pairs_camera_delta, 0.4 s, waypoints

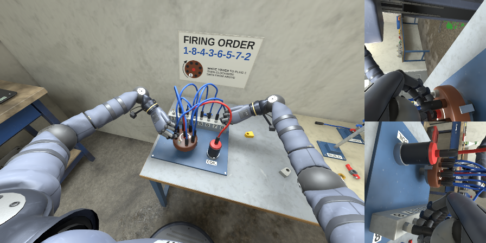R 224 -14 718, -33 1 94, -86 41 -31, 11, tips 10 32 124, 24 57 124, 6 60 125, -10 40 61, -21 40 55. L -33 51 635, 71 41 57, -15 -71 69, 10, tips 14 -37 123, 25 -63 126, 4 -61 125, -10 -41 60, -22 -41 54. Base. Camera 638, 0 -67 -74

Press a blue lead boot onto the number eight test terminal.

R: position x=+10 y=+4 z=-36 rotation rx=-0.1 ry=+0.0 rz=+0.0 grip=+16 thumb thumb_x=+5 thumb_y=-6 thumb_z=+0 index index_x=+0 index_y=+11 index_z=+1 middle middle_x=+0 middle_y=+8 middle_z=+0 ring ring_x=+0 ring_y=+0 ring_z=+5 little little_x=+0 little_y=-1 little_z=+5 | L: position x=-22 y=-15 z=-20 rotation rx=+0.0 ry=-0.1 rz=+0.4 grip=+18 thumb thumb_x=+2 thumb_y=+12 thumb_z=+2 index index_x=-2 index_y=-5 index_z=+0 middle middle_x=+2 middle_y=-7 middle_z=+0 ring ring_x=+0 ring_y=+1 ring_z=+5 little little_x=+1 little_y=+2 little_z=+7 | base forward=+0 left=+0 turn_left=-0.1
